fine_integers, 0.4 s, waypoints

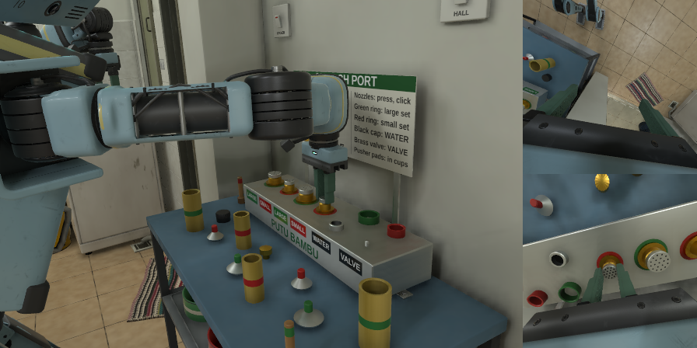R 583 -318 122, 0 0 -100, 25 97 0, 25. L 362 300 347, 0 1 -100, 0 100 1, 110. Base. Camera -90 -898 463, 61 73 -30, 75 -66 -7
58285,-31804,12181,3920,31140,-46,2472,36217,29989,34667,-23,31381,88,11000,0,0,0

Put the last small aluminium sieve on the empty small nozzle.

58284,-31805,12021,3917,31142,-47,4072,36240,29992,34639,-23,31382,89,11000,-7,-7,-1
